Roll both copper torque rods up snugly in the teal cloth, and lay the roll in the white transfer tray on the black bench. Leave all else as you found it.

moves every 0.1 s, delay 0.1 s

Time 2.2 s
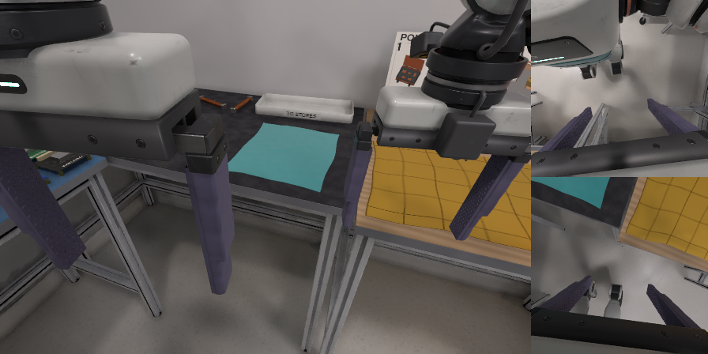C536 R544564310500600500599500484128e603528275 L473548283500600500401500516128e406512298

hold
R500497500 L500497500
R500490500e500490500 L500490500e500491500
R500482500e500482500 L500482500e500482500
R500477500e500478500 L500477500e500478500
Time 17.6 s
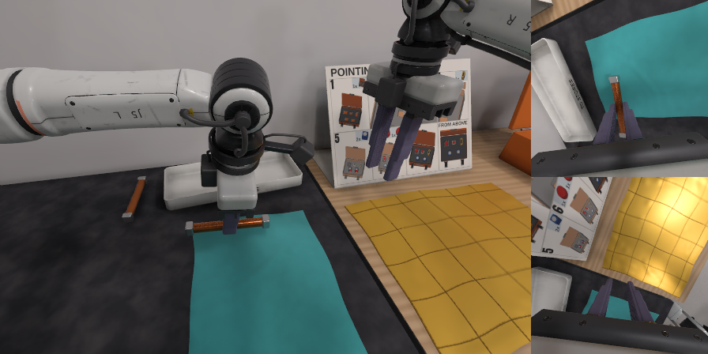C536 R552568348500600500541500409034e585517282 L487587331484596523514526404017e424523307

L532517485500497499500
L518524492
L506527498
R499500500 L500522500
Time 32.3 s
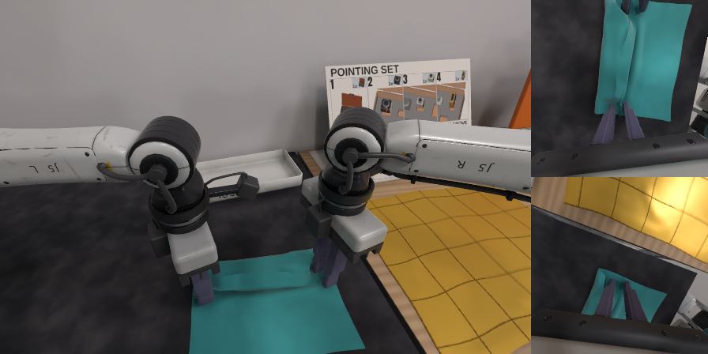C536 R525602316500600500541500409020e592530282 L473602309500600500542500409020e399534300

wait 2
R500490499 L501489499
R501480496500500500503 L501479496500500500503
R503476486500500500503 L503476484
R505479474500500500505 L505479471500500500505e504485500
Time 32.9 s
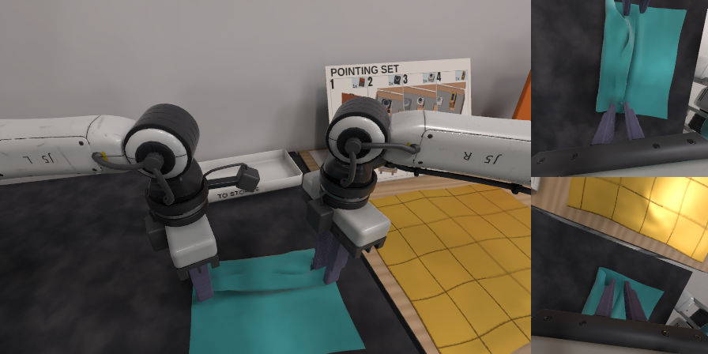C536 R525596315500600500541500409020e593527281 L474596307500600500542500409020e399531299

R506487462 L508488460e507486502
R509497456500500500503 L509498454500500500503
R509505456 L509505454
R507510460 L508509458
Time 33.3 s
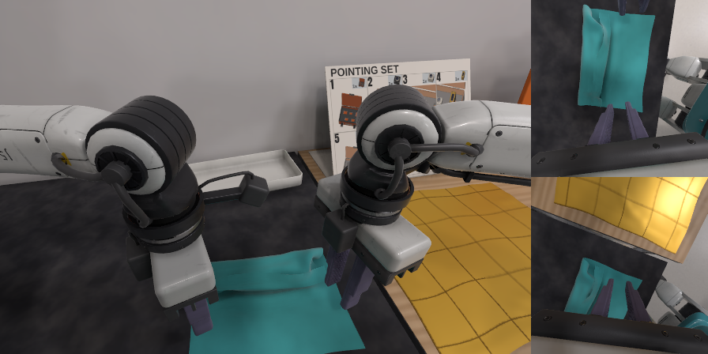C536 R528592298500600501541501409028e602525276 L477592289500600501542501409028e404527301

R504515475 L505515473
R502518491 L502518489
R500512498 L500512498
R500504500 L500504500
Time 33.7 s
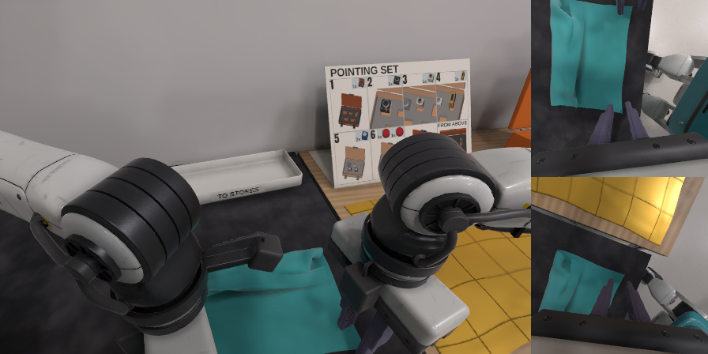C536 R530598289500600500541501409028e604528275 L479598280500600501542500409028e408529304

hold
hold
hold
hold
R499506504 L499507503
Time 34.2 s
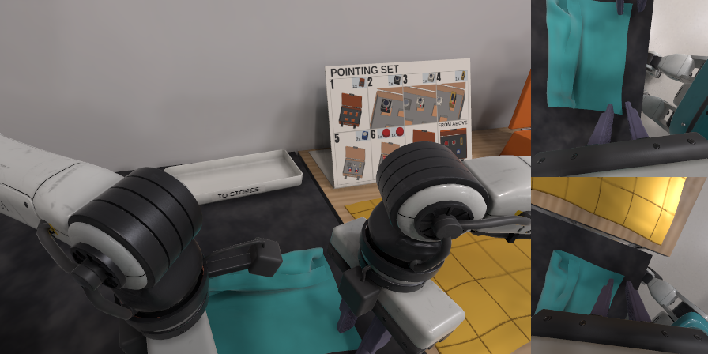C536 R530599289500600500541500409028e604528275 L479598280500600500542500409028e408529304

R498513508e497503503 L499513505
R498514506 L499514504
R500511503 L500511501
R500506501500500500500 L500506500
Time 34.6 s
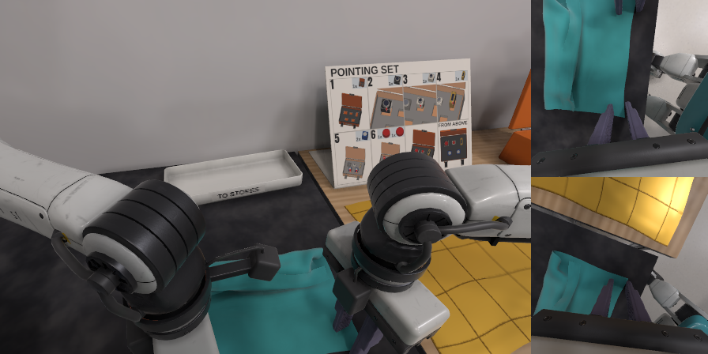C536 R529603292500600500541500409028e603530276 L479603281500600500542500409028e407533304

L500503500
R500505500500500500494 L500503500499500500494
hold
hold
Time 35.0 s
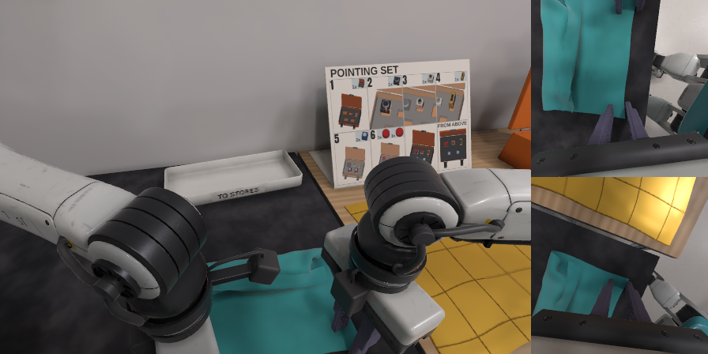C536 R529603292500600500541500409027e603530276 L479604281500600500542500409028e407533304

R501505501499500500494
L501503499499500500494
R501505500500500500494
L501503498499500499494
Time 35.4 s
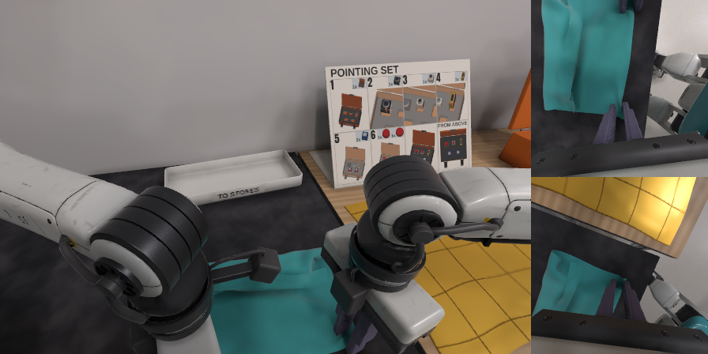C536 R529603292500600500541500409013e603530276 L479604282499600501542501409017e408533304

R501505499500500500496
L501503497499501499496
R501505500499500500497
L501503498499500500497
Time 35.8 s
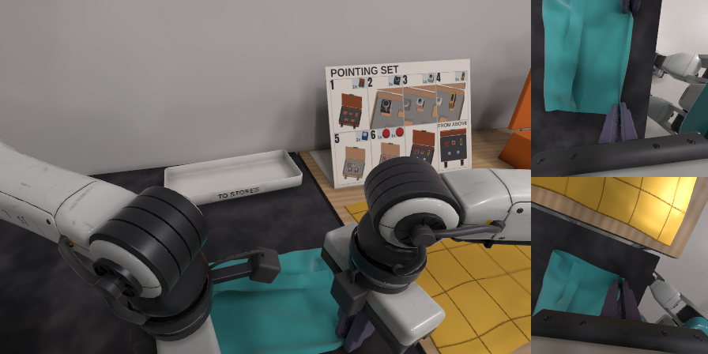C536 R529603292500600501542501409003e603530276 L479603282500600501541501409006e407533304

R501505499499500500497
hold
hold
R501505499500500500504
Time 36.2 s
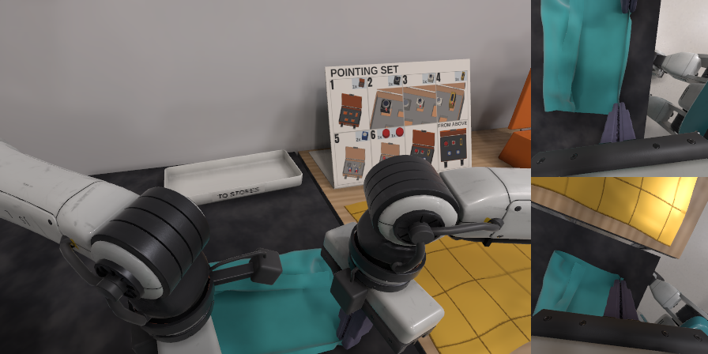C536 R529603292500600500542500409002e603530276 L479603282499600501541501409002e408533304

hold
hold
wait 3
R500494505 L499493504499500499500
R499483512 L498481512
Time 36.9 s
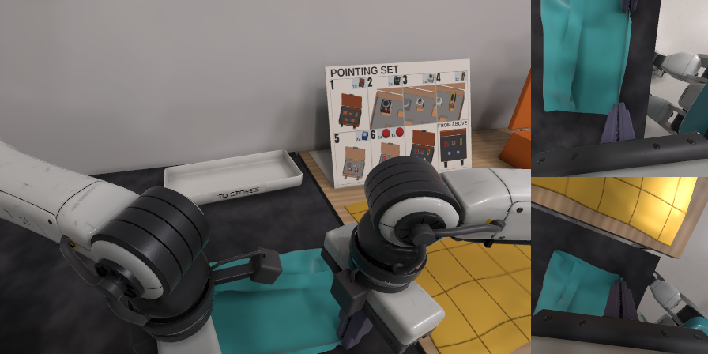C536 R529603292500600500542500409002e602530276 L479603282499600501541501409002e407532304

R496468520 L495467522
R495460527 L494460529
R494459534 L493460535e490482491
R493464539 L492464540e493486493
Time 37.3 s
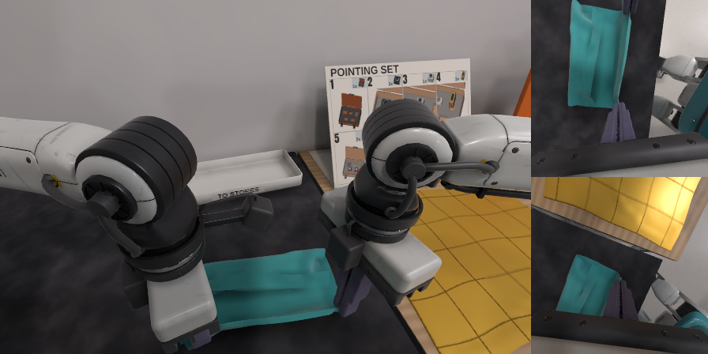C536 R527589302500600500542500409002e597523278 L477588292501600500541500409002e401525300

R492474545 L491473546e496493496
R491484549 L490484550e497498498
R491498551 L490499552
R492512550 L490512551
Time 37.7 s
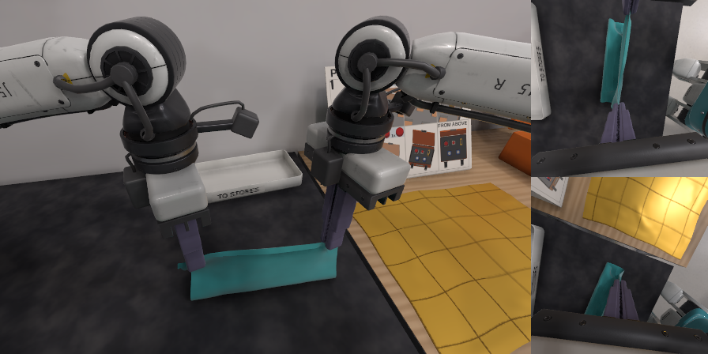C536 R524578322500600499542499409002e585520284 L473578313501600500541499409002e400524299

R492527545 L491526546
R494536538 L493536539
R496538527 L495538528
R498535518 L497535518
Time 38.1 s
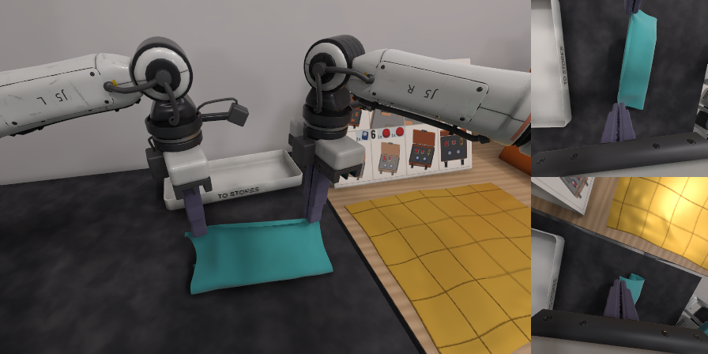C536 R520590340499600498542499409002e573528288 L469590331500600499541499409002e401531301

R499529510 L498529510
R500521505501500499518 L499522505501500500518
R501511503 L500512502
R501504501 L500505500
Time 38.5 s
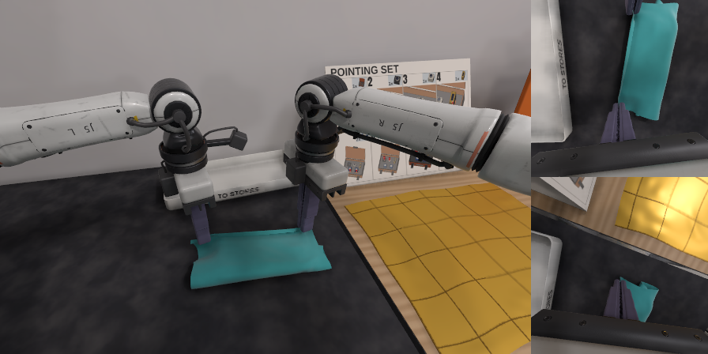C536 R520601344500600499542499409004e571533289 L469601335501600500541499409002e402536301

R500501500
hold
hold
hold
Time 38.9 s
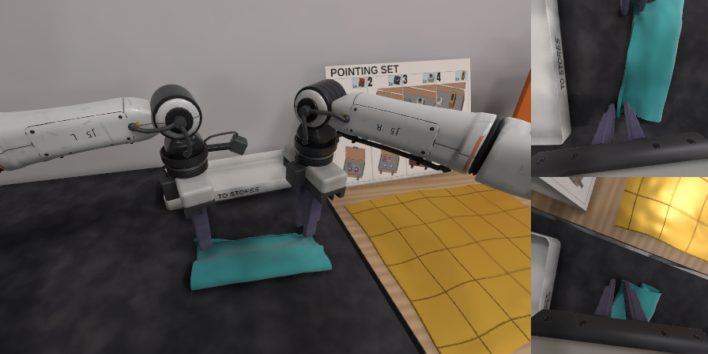C536 R520601344500600500542500409020e571533289 L469601335500600500541500409020e401536301

hold
R499488500 L500490500
R501475500500500501506 L501479500500500500505
R510467497 L506472497500502500500
R522465494500500500519 L514472493501503499517e507484502
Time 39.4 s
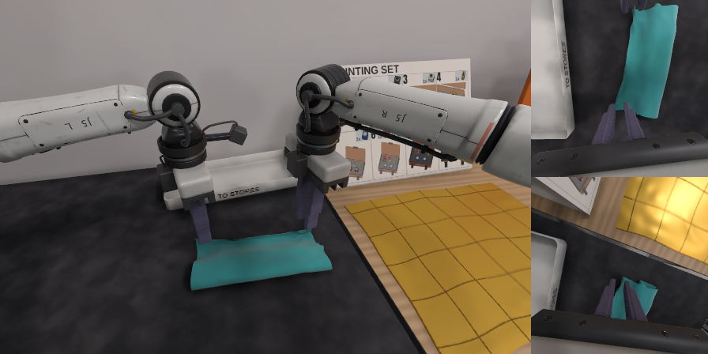C536 R522592343500600500542500409020e573529289 L470594335501600500540500409020e402533301

R535470490 L525481488501505497500
R544476486499500500521 L532492485501508496529
R548479485 L536499483501509495500
R548480485499500500513 L537500482502509495512
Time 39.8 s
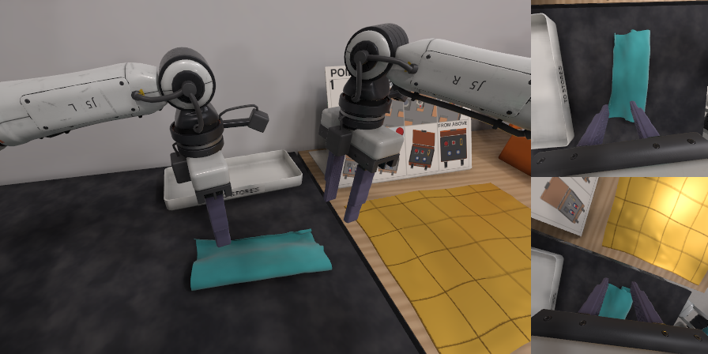C536 R539581338499600500542500409052e589523282 L482589329506600502531500405049e408530304

R547480485e535489478 L537501482502509495500
R546481486500500499506 L535503483501508495503
R537484489 L525508487500506496500
R525489492499500500500 L514512493500503498500
